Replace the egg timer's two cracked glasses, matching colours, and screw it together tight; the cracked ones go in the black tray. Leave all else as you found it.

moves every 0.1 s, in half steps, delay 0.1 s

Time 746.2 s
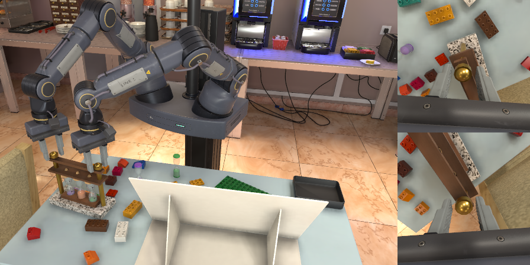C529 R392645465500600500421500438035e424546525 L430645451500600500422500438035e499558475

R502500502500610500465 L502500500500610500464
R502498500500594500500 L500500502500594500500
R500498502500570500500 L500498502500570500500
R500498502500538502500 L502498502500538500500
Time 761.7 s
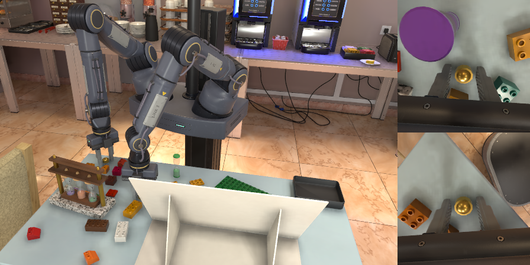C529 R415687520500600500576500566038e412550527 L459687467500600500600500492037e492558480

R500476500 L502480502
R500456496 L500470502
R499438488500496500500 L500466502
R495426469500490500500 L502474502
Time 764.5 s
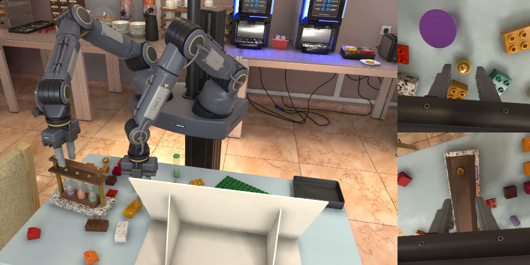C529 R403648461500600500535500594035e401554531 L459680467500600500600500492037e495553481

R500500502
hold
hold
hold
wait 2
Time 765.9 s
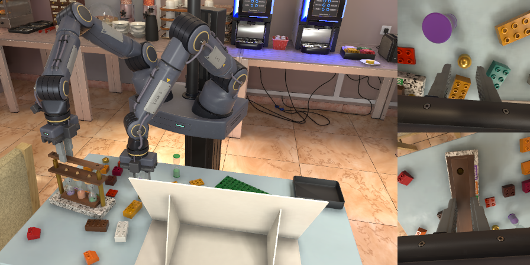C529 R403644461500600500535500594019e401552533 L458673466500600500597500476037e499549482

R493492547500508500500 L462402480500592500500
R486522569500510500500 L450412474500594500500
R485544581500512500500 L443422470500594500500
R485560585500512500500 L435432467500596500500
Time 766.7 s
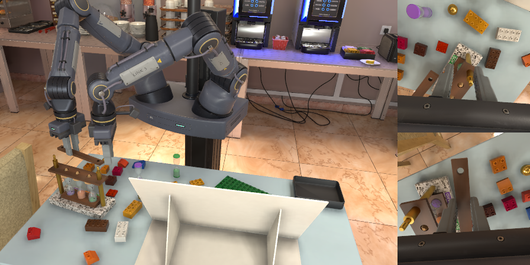C529 R399656486500600499548500588019e396545544 L436640454500600500501500400030e505550478

R497594528500508500500 L479512490500540500500
R500586516500508500500 L492512497498520502500
R501572508 L500504500498506502500
R502554502
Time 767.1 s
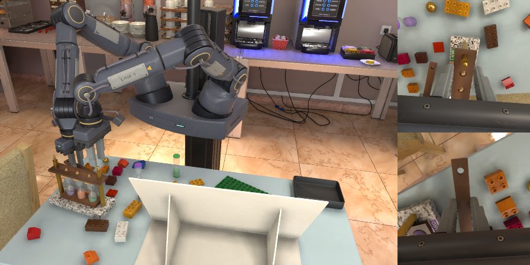C529 R397676492500600500554500584019e393554538 L430641451500600500466500406030e501557476

R500542502 L502500500
R500524500
R502512502
hold
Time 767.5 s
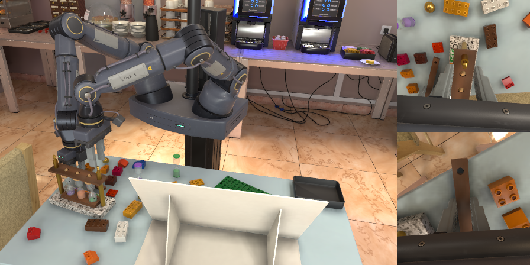C529 R397686492500600500554500584019e393560534 L430641451500600500466500406030e501557476

R502500500
hold
hold
R502498502500500500516
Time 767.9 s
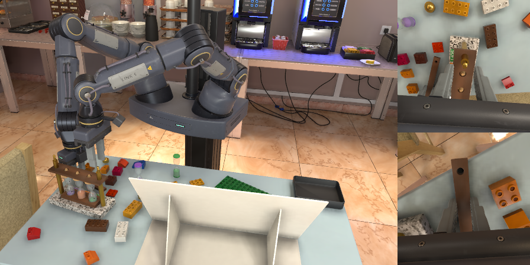C529 R397686492500600500554500584019e393561533 L430641451500600500466500406030e501557476

hold
hold
hold
hold
hold
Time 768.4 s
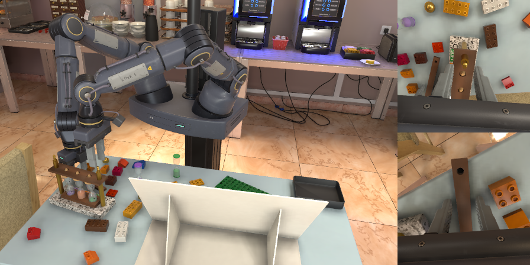C529 R397686492500600500554500584035e393561533 L430641451500600500466500406030e501557476

R500496500
R500482500
R500462500
R498432498500496502500
R495406493500492502500
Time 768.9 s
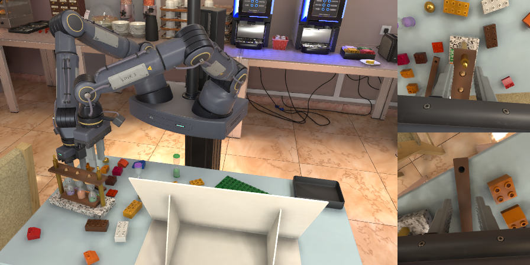C529 R397681492500600500554500584035e393558535 L430641451500600500466500406030e501557476

R488392485500490500500
R477394475500490498495
R462404460500488500500
R454416447500488500500
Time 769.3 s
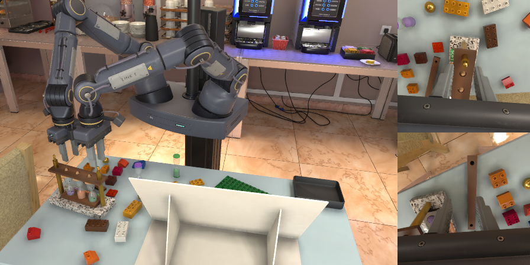C529 R393659488500600500548500588035e393547544 L430641451500600500466500406030e501557476

R457424435500486500500
R466428428500486500500
R502440430500486500500
R533456437500488502500
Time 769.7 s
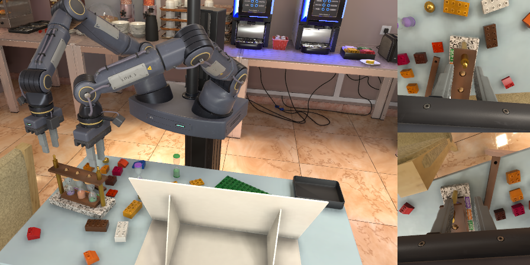C529 R385644474500600500539500592030e393548544 L430641451500600500466500406030e501557476

R541480454500492502500
R527500475500496502500
R513506491
R506502499
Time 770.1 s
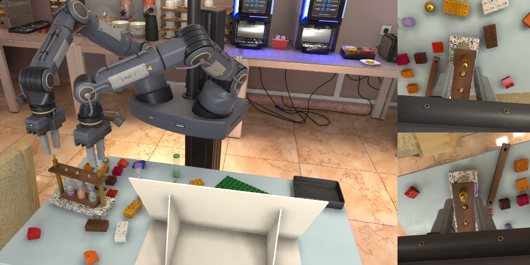C529 R392640465500600500534500594030e397550538 L430641451500600500466500406030e501557476

hold
hold
R500510502 L502510500
R500524502 L500522498
R500540502 L500538496
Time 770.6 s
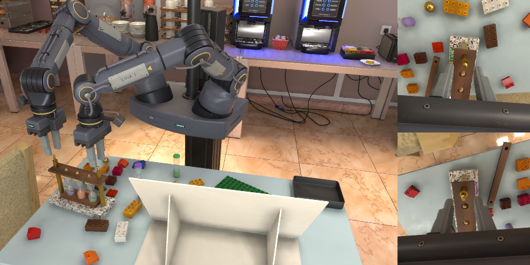C529 R392641465500600500534500594030e397551537 L430641451500600500466500406030e501557476

R502546502 L500546496
R502540502 L502542498
R502530500 L502532500
R502518500498500500500 L502518502
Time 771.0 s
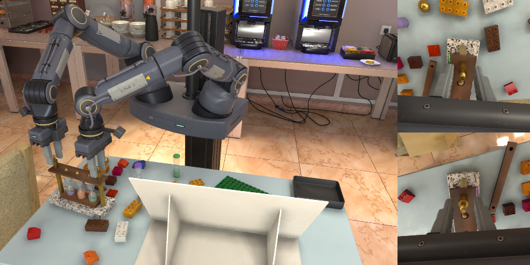C529 R392650465500600500534500594030e396555535 L430650450500600500466500406030e499561474

R502508500498500500470 L502508502500500500470
R502502502
hold
hold
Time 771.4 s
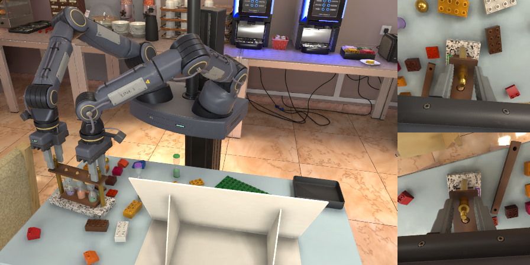C529 R392653465500600500534501594030e395556534 L430653450500600500466500406030e498563474

hold
hold
R502496502 L502496500
R502484502 L502484500
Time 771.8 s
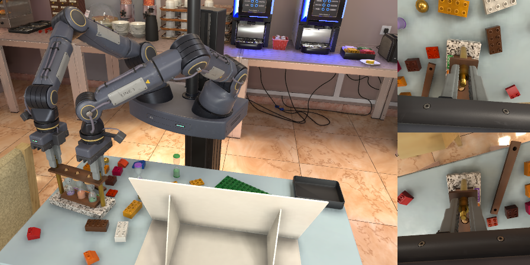C529 R392653465500600500534500594014e395556534 L430653450500600500466500406013e498563474

R502470500 L502468500
R502456500 L502454500
R502452502 L502450500
R502448502 L502446502500498500500
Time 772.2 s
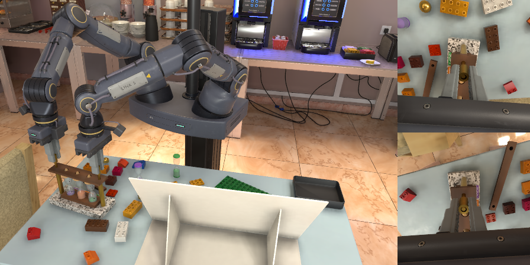C529 R392647465500600499534501594014e396553535 L430646450500600500466500406013e499560475

R501452506 L506448505500494500500
R505466525 L516468520500482500500
R513488550 L530498538500466500500
R518516574 L545534551500454500500e526474505
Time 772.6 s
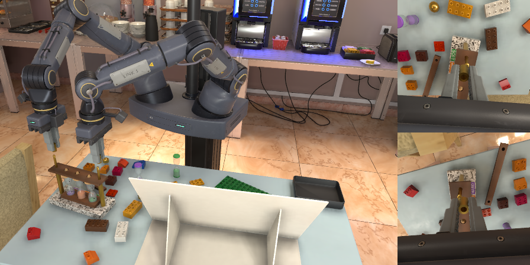C529 R393639468500600499534501594014e397548539 L432639453500600500475500403013e502554477

R520538591502500498500 L552562558500448500500e522482502
R522550595 L550582556500448500500
R520554593 L543594549500448500500
R522558593500498500500 L532604538500452500500
